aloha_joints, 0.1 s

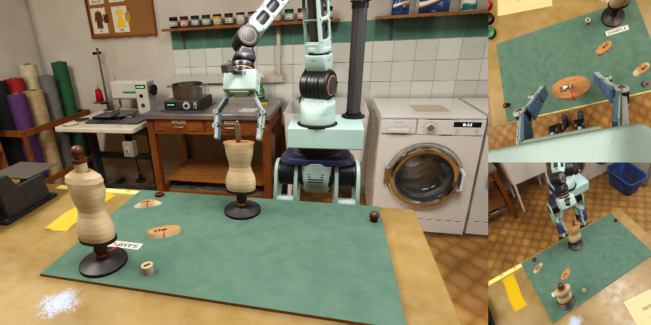R joints 23 1 -13 127 31 33 -59, 436 -201 247, 47 0 -88, -1 -100 0, 107. Torso joints 428. Base. Camera 1316 48 517, -90 -24 -36, -24 97 -5
[0.407, 0.022, -0.222, 2.209, 0.538, 0.570, -1.021, 0.78, 0.428, 0.000, 0.000, 0.000]

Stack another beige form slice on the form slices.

[0.398, 0.055, -0.219, 2.111, 0.493, 0.627, -0.952, 0.78, 0.428, 0.000, 0.000, 0.000]
